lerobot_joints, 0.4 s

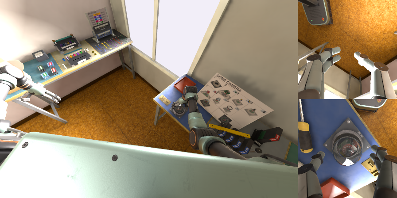R joints 24 -2 61 -2 -85 -98, 541 -215 68, 0 0 -100, -17 99 0, 116, tips 0 -67 146, 12 66 147, -12 66 147. L joints 11 67 57 73 -91 -128, 384 681 264, 0 -15 -99, 13 98 -15, 34, tips 0 26 145, 12 -25 146, -12 -25 147. Torso joints 945. Base. Camera 122 11 839, 51 6 -86, 12 -99 0
{"right_j1.pos": 23.5, "right_j2.pos": -2.4, "right_j3.pos": 61.4, "right_j4.pos": -2.3, "right_j5.pos": -84.5, "right_j6.pos": -98.4, "right_grip.pos": 92, "right_thumb_x.pos": 0.0, "right_thumb_y.pos": -67.2, "right_thumb_z.pos": 145.6, "right_index_x.pos": 11.5, "right_index_y.pos": 66.3, "right_index_z.pos": 146.5, "right_middle_x.pos": -11.5, "right_middle_y.pos": 65.9, "right_middle_z.pos": 146.7, "left_j1.pos": 10.8, "left_j2.pos": 67.3, "left_j3.pos": 56.8, "left_j4.pos": 72.8, "left_j5.pos": -91.3, "left_j6.pos": -127.9, "left_grip.pos": 27, "left_thumb_x.pos": 0.0, "left_thumb_y.pos": 25.7, "left_thumb_z.pos": 145.3, "left_index_x.pos": 11.5, "left_index_y.pos": -24.9, "left_index_z.pos": 146.4, "left_middle_x.pos": -11.5, "left_middle_y.pos": -24.9, "left_middle_z.pos": 146.5, "t1.pos": 945.0, "forward.pos": 0.0, "left.pos": 0.0, "turn_left.pos": 0.0}

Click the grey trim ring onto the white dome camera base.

{"right_j1.pos": 20.9, "right_j2.pos": 1.9, "right_j3.pos": 75.5, "right_j4.pos": 3.2, "right_j5.pos": -98.0, "right_j6.pos": -101.3, "right_grip.pos": 94, "right_thumb_x.pos": 0.0, "right_thumb_y.pos": -69.4, "right_thumb_z.pos": 144.8, "right_index_x.pos": 11.5, "right_index_y.pos": 67.3, "right_index_z.pos": 146.2, "right_middle_x.pos": -11.5, "right_middle_y.pos": 67.0, "right_middle_z.pos": 146.3, "left_j1.pos": 10.4, "left_j2.pos": 67.5, "left_j3.pos": 57.3, "left_j4.pos": 73.2, "left_j5.pos": -91.1, "left_j6.pos": -127.5, "left_grip.pos": 27, "left_thumb_x.pos": 0.0, "left_thumb_y.pos": 25.6, "left_thumb_z.pos": 145.3, "left_index_x.pos": 11.5, "left_index_y.pos": -24.7, "left_index_z.pos": 146.4, "left_middle_x.pos": -11.5, "left_middle_y.pos": -25.0, "left_middle_z.pos": 146.5, "t1.pos": 945.0, "forward.pos": 0.0, "left.pos": 0.0, "turn_left.pos": 0.0}
